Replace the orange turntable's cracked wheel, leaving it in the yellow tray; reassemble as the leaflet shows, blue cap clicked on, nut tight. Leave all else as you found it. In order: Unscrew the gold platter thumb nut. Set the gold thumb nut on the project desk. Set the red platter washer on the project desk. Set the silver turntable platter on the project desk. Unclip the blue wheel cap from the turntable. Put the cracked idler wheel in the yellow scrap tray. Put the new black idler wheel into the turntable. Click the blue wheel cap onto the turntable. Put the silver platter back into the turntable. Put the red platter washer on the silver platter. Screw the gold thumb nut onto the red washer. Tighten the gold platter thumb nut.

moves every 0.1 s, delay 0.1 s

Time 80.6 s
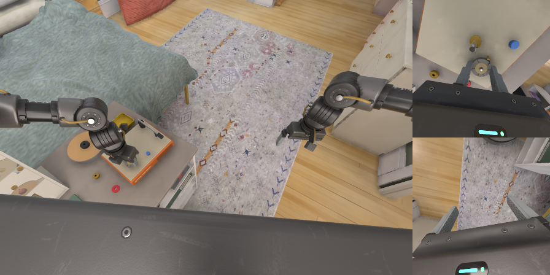C560 R588658331501600501400501509110e636567295 L422675319500600500595500470040e376573307

hold
hold
L503487500
L502472501
L500462506e479473487
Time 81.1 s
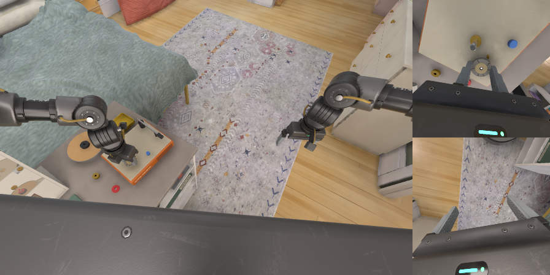C560 R588658331501600501400501509110e636567294 L422671319500600500595500470040e376572307

L496461513e479472486
L490467526e480476485
L483476538e483480486
L479488545
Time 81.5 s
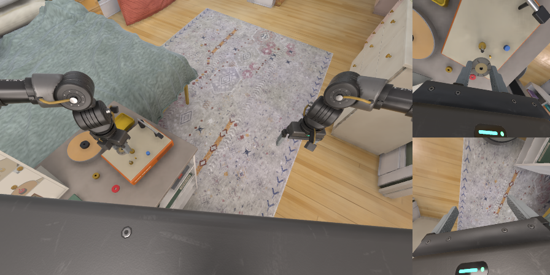C560 R588658331501600501400501509110e636566295 L418656327500600500595500470040e373561307

L478498549
L477506550
L478511548
L478517546
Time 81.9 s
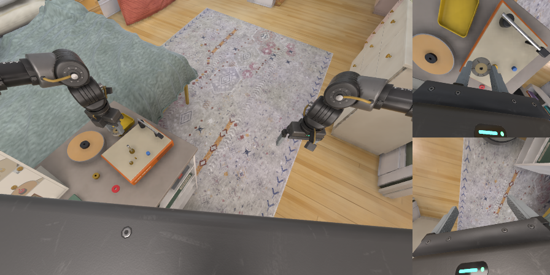C560 R588658331501600501400501509110e636566295 L408656347500600499595500470040e375558309

L479522545
L480528541
L483531536
L487532527
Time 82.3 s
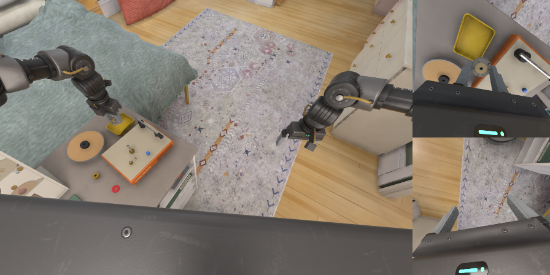C560 R588658331501600501400501509110e636566295 L399665366500600499595499470040e384563316

L492529518
L497523509
L500516502
L502510498500500500500
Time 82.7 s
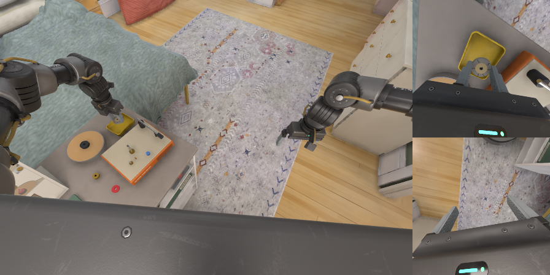C560 R588658331501600501400501509110e636566294 L395676373500600500595500470040e395571321

L501506497
hold
hold
hold
hold
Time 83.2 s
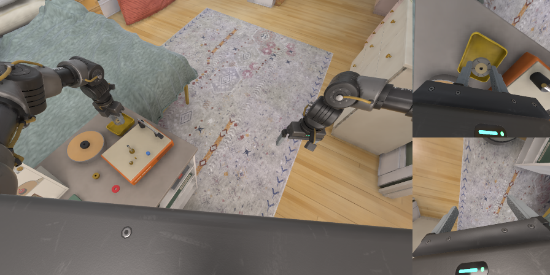C560 R588658331501600501400501509110e636566295 L395678373500600500595500470040e397574321

hold
hold
hold
L502501497
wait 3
L501500499
L501501500
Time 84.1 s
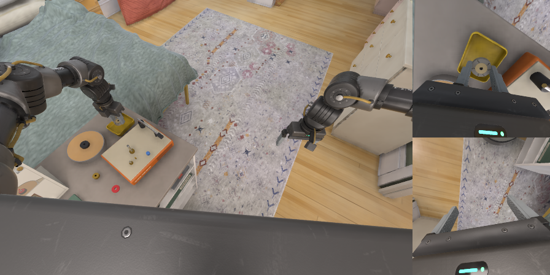C560 R588658331501600501400501509110e636566295 L395678373500600500595500470040e397574321

L501507499
L502513498
L502515497
L502514497
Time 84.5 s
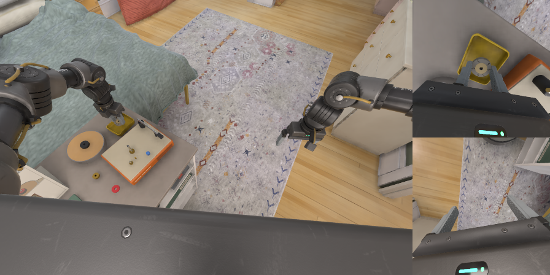C560 R588658331501600501400501509110e636566295 L394681374500600499595500470040e400576322

L502512496
L503509496
L502506496
hold
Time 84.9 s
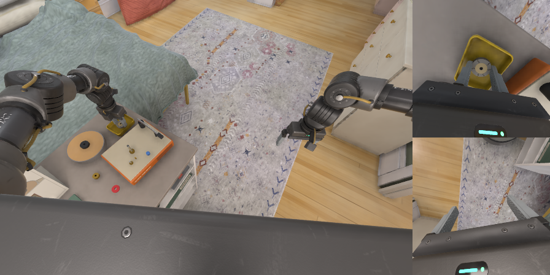C560 R588658331501600501400501509110e636566295 L395686374500600499595500470040e404581322

hold
hold
L503500495500499500510
hold
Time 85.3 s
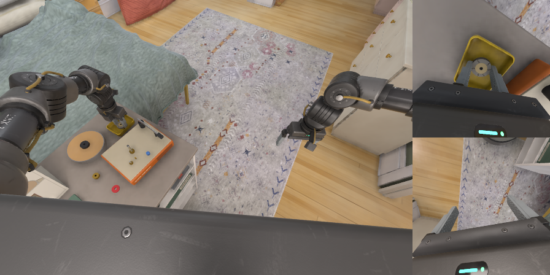C560 R588658331501600501400501509110e636566295 L394687374500600499595500470040e404581322

hold
hold
L502497496
L502486497
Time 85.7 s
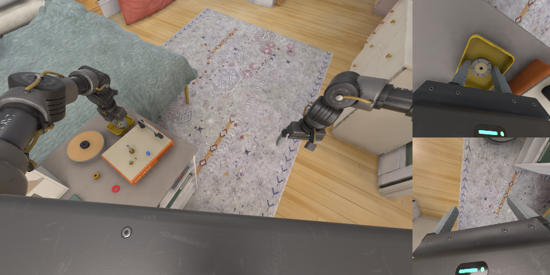C560 R588658331501600501400501509110e636566295 L395687374500600500596500471050e404581322

L501474496500500500510
L501469487
L502472475
L502478460
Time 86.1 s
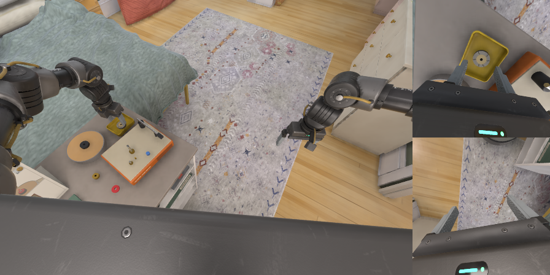C560 R588658331501600501400501509110e636566294 L394677371500600500596500470060e395574320

L503484448
L503490442e453490461
L503494441e459492461
L503498441499500500500
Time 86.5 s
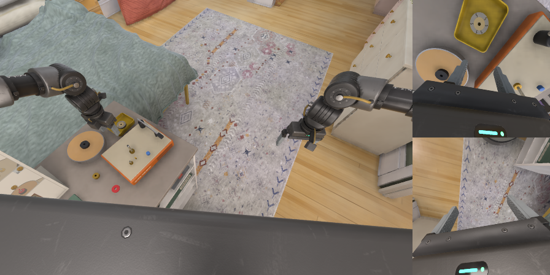C560 R588658331501600501400501509110e636567295 L394670350500600501596501470060e376566308

L504500440
L504501441
L503502441
L503503441
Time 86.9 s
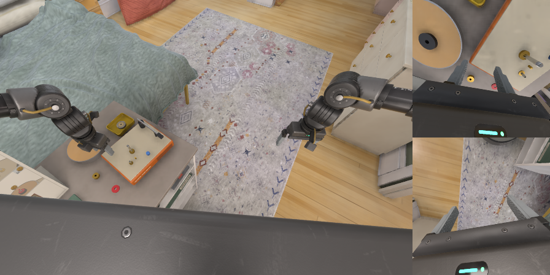C560 R588658331501600501400501509110e636566295 L395670326499600501595501470060e363565294

L504504442
L504505441
L504505442
L504506442
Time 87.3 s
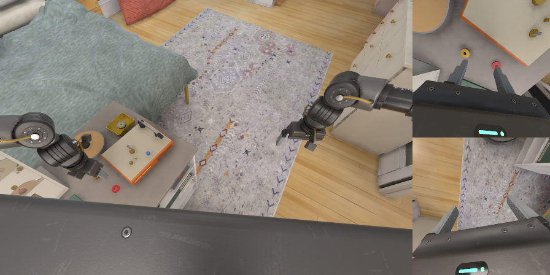C560 R588658331501600501400501509110e636566295 L395671301500600501595501470060e355565280

L505507442
L505507443
L504508443
L503509444
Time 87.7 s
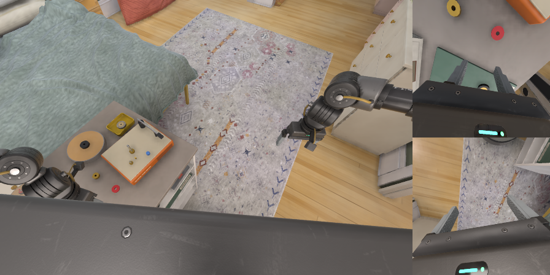C560 R588658331501600501400501509110e636566295 L395674277500600500595500470060e351565268

L503511445
L503511453
L503511461
L503510475
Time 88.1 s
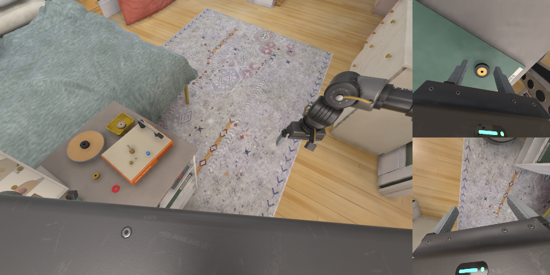C560 R588658331501600501400501509110e636566295 L395678255499600500595501470060e348565258

L503508487
L503506495
L503504498
hold
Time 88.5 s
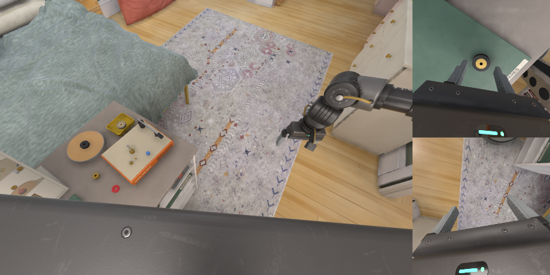C560 R588658331501600501400501509110e636566295 L395681249500600500595500470060e348567256

hold
L502501500
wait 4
L504502501
hold
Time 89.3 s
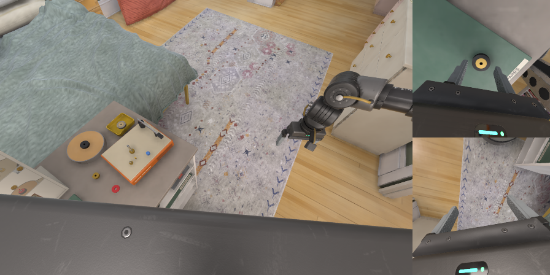C560 R588658331501600501400501509110e636566295 L395681249500600500596500470060e348567256

hold
hold
L502506501
L502511502
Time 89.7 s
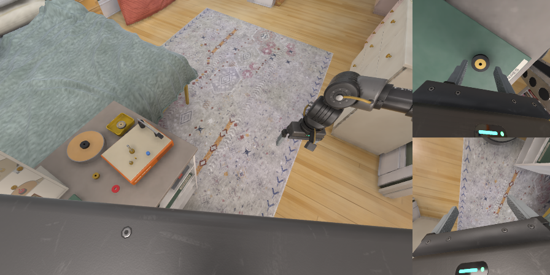C560 R588658331501600501400501509110e636566295 L396681249500600500595500470060e348568256

L502512502
L502510501
L502507500
L502504500
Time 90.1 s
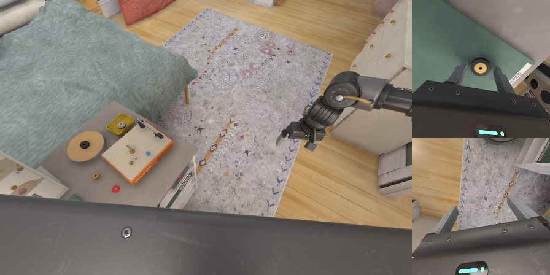C560 R588658331501600501400501509110e636566295 L396685250500600500596500470060e349571258

L502502500
hold
L502501500500500500460
L502501500500500500460
L502501500500500500460
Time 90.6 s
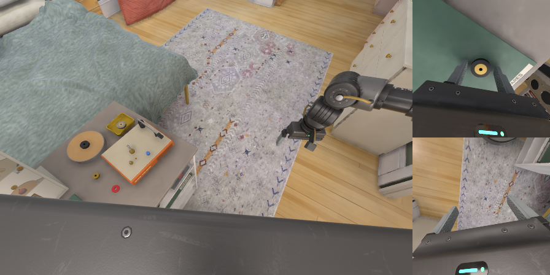C560 R588658331501600501400501509110e636566295 L395686250500600500596500470060e349572258

L503501500500500500460
L503501500500500500460
L502501500500500500490
L502501500500500500490
